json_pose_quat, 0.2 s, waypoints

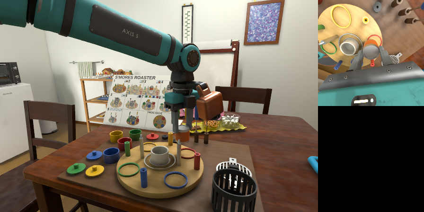R 568 -292 131, 1 0 -100, 82 -57 1, 46. Camera 36 -459 359, 87 41 -27, 42 -91 -3
{"arm": {"position": [0.568, -0.292, 0.131], "rotation": [0.003, 0.885, 0.465, 0.002], "gripper": 0.046}}

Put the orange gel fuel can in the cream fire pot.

{"arm": {"position": [0.514, -0.253, 0.141], "rotation": [0.002, 0.807, 0.590, -0.002], "gripper": 0.041}}
